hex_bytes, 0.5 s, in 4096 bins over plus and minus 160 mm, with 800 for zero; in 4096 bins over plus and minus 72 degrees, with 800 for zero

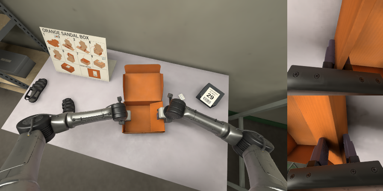R 107 718 148, -25 97 -1, 97 25 1, 33. L -120 764 144, 0 100 0, 100 0 2, 6. Base. Head 0 69. Camera 803, 0 93 36, 100 0 0

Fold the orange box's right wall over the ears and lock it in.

8028909416297FC7F9C5D800800800800800800F1D800800800800800
